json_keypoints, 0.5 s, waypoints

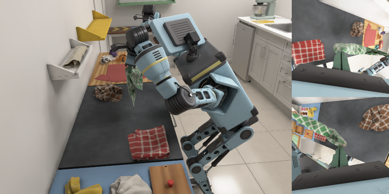R 406 -234 1209, 23 50 -84, 47 -81 -35, 2. L 502 244 1207, 20 -53 -82, -21 -84 49, 2. Base. Camera 478 1302 1600, -4 -88 -46, -100 6 -4
{"right": {"points": [378.2, -293.7, 1309.2, 400.7, -225.2, 1212.7, 411.0, -243.0, 1205.0]}, "left": {"points": [478.4, 308.0, 1305.8, 500.1, 235.1, 1212.4, 504.7, 253.5, 1201.6]}, "base": [0.0, 0.0, 0.000]}

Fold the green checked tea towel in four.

{"right": {"points": [378.2, -293.9, 1309.2, 401.1, -226.1, 1212.4, 410.6, -242.3, 1205.4]}, "left": {"points": [478.3, 308.1, 1305.9, 500.2, 235.9, 1212.0, 504.5, 252.8, 1202.2]}, "base": [0.0, 0.1, 0.000]}
